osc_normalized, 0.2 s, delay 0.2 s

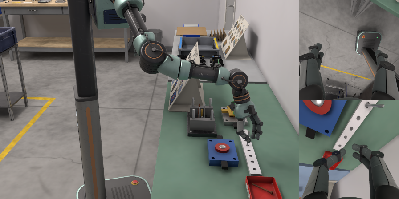R 462 -650 117, 23 -23 -95, 94 31 16, 15, tips 0 -17 145, 12 15 147, -12 16 146. L 254 369 155, 0 0 -100, 0 -100 0, 126, tips 0 75 145, 12 -74 147, -12 -74 147. Base. Camera -177 -1666 783, 21 89 -40, 97 -24 -2

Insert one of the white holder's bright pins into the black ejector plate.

[0.096, 0.204, -0.002, 0.154, 0.100, -0.012, 0.75, 0.000, 0.000, 0.000, 0.000, 0.000, 0.000, 0.000, 0.000, 0.000, 0.000, 0.000, 0.000, 0.000, 0.000, 0.000, -1.00, 0.000, 0.000, 0.000, 0.000, 0.000, 0.000, 0.000, 0.000, 0.000, 0.000, 0.000, 0.000]
